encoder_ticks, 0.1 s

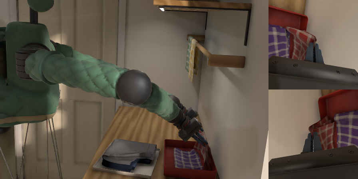R joints 92 51 -117 109 26 -63 10, 864 -324 943, 74 -21 -64, -62 17 -77, 4. L joints 71 16 -88 89 24 -64 -19, 910 -159 944, 74 -20 -64, 62 -18 76, 3. Torso joints 752. Base. Camera 250 -1641 1529, 19 95 -23, 98 -18 5
3096,2633,714,3287,2343,1330,2166,4,2852,2229,1049,3065,2325,1324,1831,3,752,0,0,2048

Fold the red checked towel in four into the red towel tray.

3083,2631,715,3282,2330,1333,2174,6,2842,2228,1046,3060,2313,1330,1835,5,753,0,0,2048
